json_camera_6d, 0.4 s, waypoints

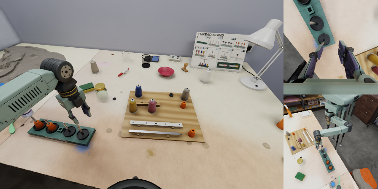R -277 100 575, -2 73 68, 55 -56 62, 46. Base. Camera 1347, 0 -74 -67
{"arm": {"position": [-0.277, 0.100, 0.575], "rotation": [-0.832, -0.385, 0.399, 0.554, -0.558, 0.618], "gripper": 0.046}, "base": [0.000, 0.000, 0.000]}

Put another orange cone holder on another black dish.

{"arm": {"position": [-0.123, 0.103, 0.571], "rotation": [-0.832, -0.379, 0.405, 0.554, -0.561, 0.615], "gripper": 0.046}, "base": [0.000, 0.000, 0.000]}
